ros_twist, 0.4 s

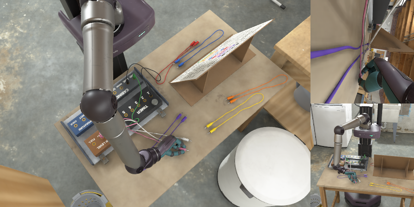R 528 -23 -2, 64 52 -57, -60 80 6, 0, tips 14 39 122, 15 61 125, 7 45 63, -10 43 56, -22 41 51. Base. Camera 696 -234 1149, -33 21 -92, 63 77 -5

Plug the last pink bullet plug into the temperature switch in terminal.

twist: {linear: {x: -0.004, y: 0.002, z: 0.130}, angular: {x: 0.00, y: 0.00, z: 0.00}}
gripper: {position: 0.000}
thumb: {thumb_x: -0.002, thumb_y: -0.004, thumb_z: 0.000}
index: {index_x: -0.002, index_y: 0.009, index_z: 0.004}
middle: {middle_x: 0.000, middle_y: 0.000, middle_z: 0.000}
ring: {ring_x: 0.000, ring_y: 0.000, ring_z: 0.000}
little: {little_x: 0.000, little_y: 0.000, little_z: 0.000}
cmd_vel: {linear: {x: 0.000, y: 0.000}, angular: {z: 0.000}}
